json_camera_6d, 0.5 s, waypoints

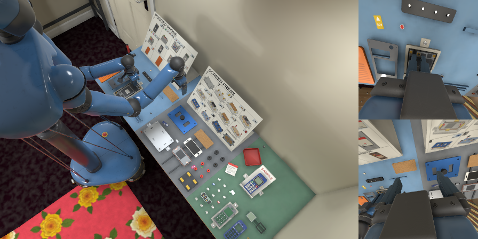R -4 -191 1424, 3 38 93, 61 72 -31, 94. L -294 -240 1602, 0 40 92, 62 72 -31, 12. Base. Camera 1407, 0 -40 -92
{"right": {"position": [-0.004, -0.191, 1.424], "rotation": [0.789, -0.577, 0.212, 0.614, 0.724, -0.315], "gripper": 0.094}, "left": {"position": [-0.294, -0.240, 1.602], "rotation": [0.784, -0.567, 0.252, 0.621, 0.719, -0.313], "gripper": 0.012}, "base": [0.000, 0.000, 0.000]}

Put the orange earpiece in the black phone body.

{"right": {"position": [-0.011, -0.181, 1.430], "rotation": [0.846, -0.498, 0.189, 0.532, 0.776, -0.338], "gripper": 0.054}, "left": {"position": [-0.304, -0.253, 1.588], "rotation": [0.773, -0.579, 0.258, 0.634, 0.709, -0.309], "gripper": 0.012}, "base": [0.000, 0.000, 0.000]}
